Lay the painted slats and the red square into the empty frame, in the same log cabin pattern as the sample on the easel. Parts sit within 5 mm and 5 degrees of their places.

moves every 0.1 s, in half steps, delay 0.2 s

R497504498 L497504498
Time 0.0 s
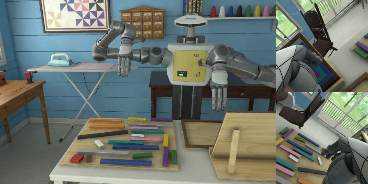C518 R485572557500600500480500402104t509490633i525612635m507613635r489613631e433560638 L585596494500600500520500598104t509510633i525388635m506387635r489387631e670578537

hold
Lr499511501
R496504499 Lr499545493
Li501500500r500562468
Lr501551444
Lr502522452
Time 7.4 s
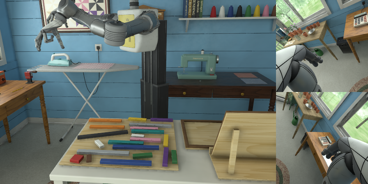C518 R357516680500600500416500446104t509490633i525612635m507613635r489613631e379502773 L382539564500600500584500554104t509510633i526388635m506387635r489457571e474521532

L511504495500496500500t500497501i500502501m500501500
L516508492500490500500t501494501i500505501m500505500
L529520484500484500500t501491500i500508500m500508500
L541532475500478500500t502490500i500508499m500510500
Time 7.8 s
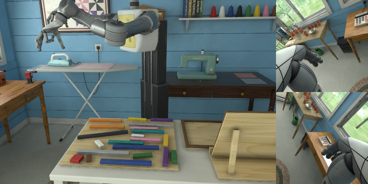C518 R357515680500600500416500446104t509490633i525612635m507613635r489613631e379502773 L384540563500600500582500557100t509507634i526391636m506389635r489457571e475522532

L551544468500474500500t502491500i500506499m500510500
L555552466500474500500t502490500i500506499m500510500e547506480
L558560465500474500500t502490500i500508500m500510500e550496479
L558564465500474500500t502489500i500509500m500511500e549508484
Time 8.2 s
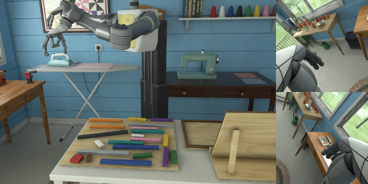C518 R357515680500600500416500446104t509490633i525612635m507613635r489613631e379502773 L393548557500600500571500570076t511494634i526401636m506402635r489457571e483525529

L555568466500474500500t502490500i500510500m500511500
L555570466501474498500t502490500i500510500m500511500
L555574466501474498500t501491500i500511500m500510500
L555576466498474499500t501491500i500511500m500510500
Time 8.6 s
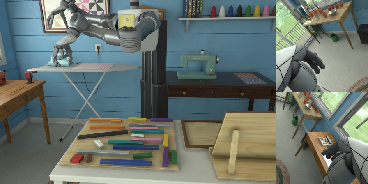C518 R357515680500600500416500446104t509490633i525612635m507613635r489613631e379502773 L404562550500600500557500582049t513481634i526414635m506417635r489457571e494530526

L555578466498474499500t500498500i500505500m500505500
L555580466500474500500t500498500i500505500m500504500e546530499
L556584467500474500500t500499500i500502500
L555584466500474500500t501487497i499507499m500507498r500499498
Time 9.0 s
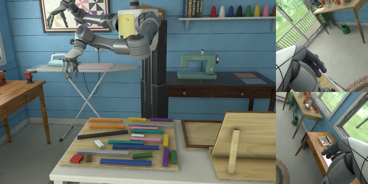C518 R357515680500600500416500446104t509490633i525612635m507613635r489613631e379502773 L415578543500600500540500592034t514475634i526424636m506426635r489457571e505538525

L555586466498474499500t500499500i500502500m501500500r500499500
L555588466498474499500t500495499i500503499m500502499
L554590467500476500500t499504501i501498500m500497501r500500501e540530510
L555592466500476500500e537526510
